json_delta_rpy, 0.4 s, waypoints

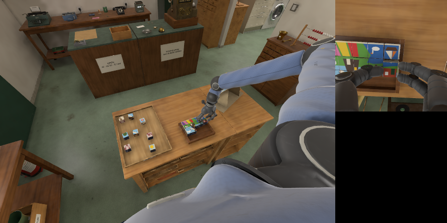R 557 -609 70, 0 0 -100, -11 -99 0, 32, tips 0 -29 159, 15 26 160, -15 26 160. Base. Head -28 50. Camera 124 -47 960, 56 -30 -77, -47 -88 0

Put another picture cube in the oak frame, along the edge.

{"arm": {"position": {"x": 1.8, "y": 0.8, "z": -11.8}, "rotation": {"roll": -0.4, "pitch": -0.7, "yaw": -0.1}, "grip": 0.11, "thumb": {"thumb_x": 0.0, "thumb_y": 7.0, "thumb_z": -3.2}, "index": {"index_x": 0.0, "index_y": -5.9, "index_z": -2.1}, "middle": {"middle_x": 0.0, "middle_y": -5.9, "middle_z": -2.1}}, "head": {"pan": 0.8, "tilt": 0.0}}
